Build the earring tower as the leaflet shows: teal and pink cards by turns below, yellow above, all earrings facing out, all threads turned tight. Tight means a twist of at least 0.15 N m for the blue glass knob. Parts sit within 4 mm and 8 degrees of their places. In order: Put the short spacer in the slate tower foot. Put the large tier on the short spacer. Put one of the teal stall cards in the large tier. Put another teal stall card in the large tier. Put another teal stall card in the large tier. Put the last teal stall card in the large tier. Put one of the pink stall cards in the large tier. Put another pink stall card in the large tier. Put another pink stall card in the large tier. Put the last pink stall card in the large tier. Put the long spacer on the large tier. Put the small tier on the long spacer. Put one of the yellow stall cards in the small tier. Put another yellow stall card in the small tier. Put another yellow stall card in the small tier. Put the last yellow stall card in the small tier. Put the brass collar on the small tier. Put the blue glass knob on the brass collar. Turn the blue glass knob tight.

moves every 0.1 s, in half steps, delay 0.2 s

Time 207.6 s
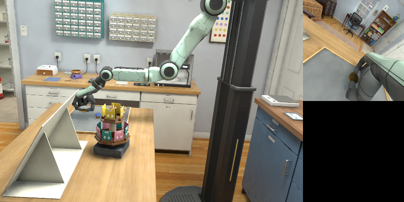C518 R413633599499600500400499509014t523532629i523579630m508553577r487550570e529569602

R563438400499474497500
R563438400499474497500
R562436399499474497500
R562438399499474497500
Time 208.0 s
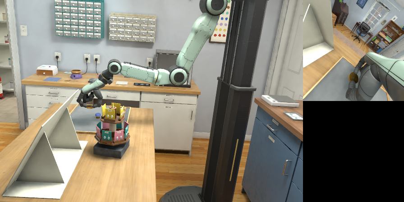C518 R426620578499600500400499491015t523532629i523579630m508554576r486551568e541574598

R562438399498476496500
R563436400498476496500
R563434400499474497500
R562436399499474497500
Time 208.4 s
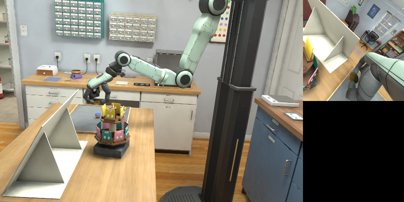C518 R440606556499600500404499473015t523532629i523579630m508554575r486552568e546575593

R560440403499476497500
R556446408498476499500
R548462419498480499500
R539480437499484497500
